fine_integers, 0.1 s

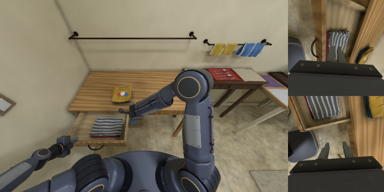R 392 81 951, 31 16 -94, 95 -14 29, 40. L 260 475 892, 62 -7 -78, 78 4 62, 8. Base. Head 0 49. Camera 49 2 1597, 66 0 -75, 0 -100 0
39179,8075,95096,22478,19963,5300,4033,26050,47469,89237,17944,18202,5600,758,0,0,0,2,8512

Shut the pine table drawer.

39205,8071,95107,22482,19963,5299,4033,25197,47847,88321,17793,17977,5948,1058,-23,17,2,-19,8506
